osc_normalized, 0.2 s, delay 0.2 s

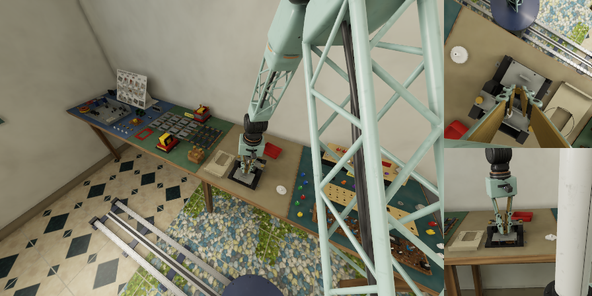R 578 370 62, 0 0 -100, -37 93 0, 16. Camera 51 248 782, 61 33 -72, 48 -88 0

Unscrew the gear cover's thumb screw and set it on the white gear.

[0.001, -0.001, 0.000, 0.000, 0.000, 0.000, 0.65]
